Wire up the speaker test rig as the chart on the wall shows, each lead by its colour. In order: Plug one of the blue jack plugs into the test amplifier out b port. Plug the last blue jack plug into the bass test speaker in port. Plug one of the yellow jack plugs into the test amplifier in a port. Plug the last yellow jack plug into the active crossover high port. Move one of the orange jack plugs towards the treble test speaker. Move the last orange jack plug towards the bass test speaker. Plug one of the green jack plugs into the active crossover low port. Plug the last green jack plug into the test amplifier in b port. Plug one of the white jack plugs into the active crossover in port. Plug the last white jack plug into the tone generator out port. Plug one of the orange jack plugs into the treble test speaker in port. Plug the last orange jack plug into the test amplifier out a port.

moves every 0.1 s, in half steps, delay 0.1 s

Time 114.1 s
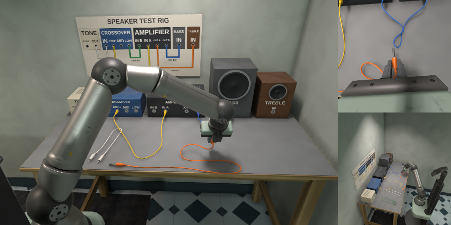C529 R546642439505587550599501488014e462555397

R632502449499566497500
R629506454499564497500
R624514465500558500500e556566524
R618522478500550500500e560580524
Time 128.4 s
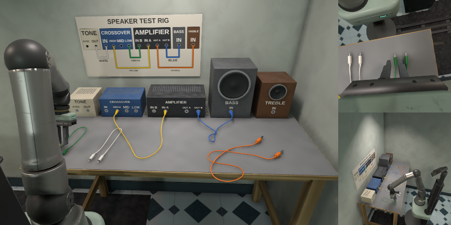C529 R383643443496594466401501515020e410539391

hold
hold
R502504501
R502512501
R502524501500498500500
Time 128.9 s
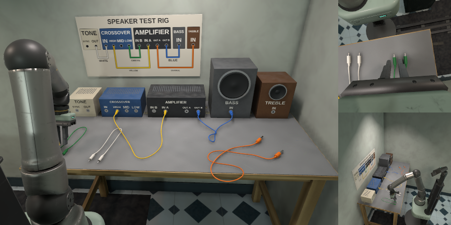C529 R383644443495594466401500515020e410539392

R502534501
R500538500e491508518
R501536498
R500526500
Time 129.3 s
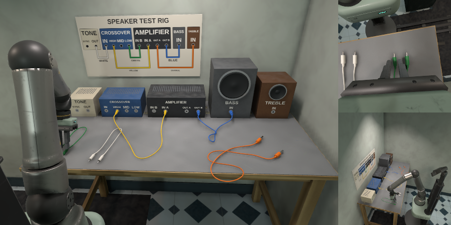C529 R383652443496594466401500514020e409541396

R502516501
R500508500
R500502500500498500480
hold
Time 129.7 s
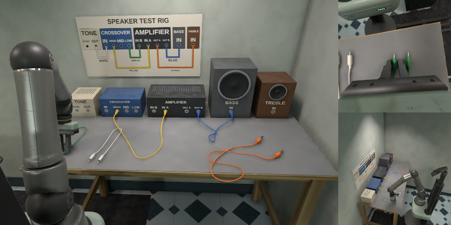C529 R383655443496594466401500514015e408541397

R500500500500500500500
hold
R500498500
R500492500
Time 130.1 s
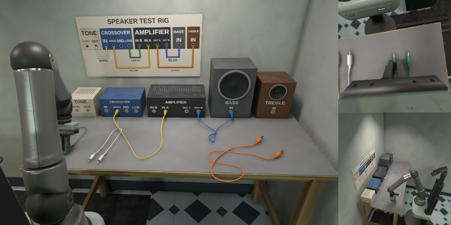C529 R383655443496594466401500514011e408541397

R500482500
R503464502500502500500
R507450507500506500500
R517446514500516500500
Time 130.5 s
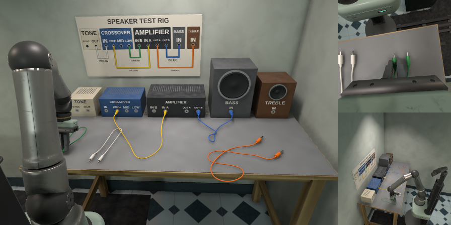C529 R384649443495594466401500515011e409540393

R528452523500528500500
R541466536500546500500
R552482545500562500500
R559492549499572502500
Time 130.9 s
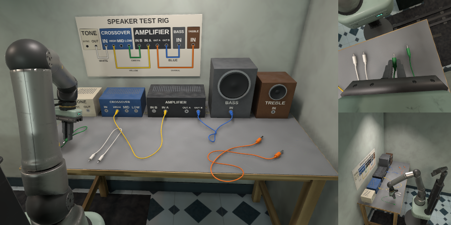C529 R391640450486594469409500542011e413539391

R559498552500576500500
R563500554500578500500
R563500554500578500500
R563500557500578500500
